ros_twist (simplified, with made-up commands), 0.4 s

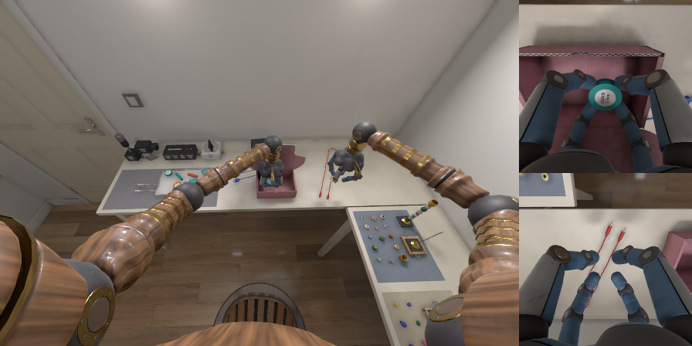R 697 -352 185, 0 0 -100, 63 78 0, 35, tips 0 -28 179, 27 0 179, 0 27 179, -27 0 179. L 715 -10 77, 0 0 -100, -78 63 0, 48, tips 0 33 179, 33 0 178, -1 -35 178, -34 0 178. Base. Camera 113 3 943, 60 5 -80, 8 -100 0

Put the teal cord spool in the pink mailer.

right_twist: {linear: {x: 0.000, y: 0.000, z: 0.000}, angular: {x: 0.00, y: 0.00, z: 0.00}}
right_gripper: {position: 0.035}
right_thumb: {thumb_x: 0.000, thumb_y: 0.000, thumb_z: 0.000}
right_index: {index_x: 0.000, index_y: 0.000, index_z: 0.000}
right_middle: {middle_x: 0.000, middle_y: 0.000, middle_z: 0.000}
right_ring: {ring_x: 0.000, ring_y: 0.000, ring_z: 0.000}
left_twist: {linear: {x: 0.007, y: 0.000, z: -0.111}, angular: {x: 0.00, y: 0.00, z: 0.00}}
left_gripper: {position: 0.034}
left_thumb: {thumb_x: 0.000, thumb_y: 0.000, thumb_z: 0.000}
left_index: {index_x: 0.000, index_y: 0.000, index_z: 0.000}
left_middle: {middle_x: 0.000, middle_y: 0.000, middle_z: 0.000}
left_ring: {ring_x: 0.000, ring_y: 0.000, ring_z: 0.000}
cmd_vel: {linear: {x: 0.000, y: 0.000}, angular: {z: 0.000}}
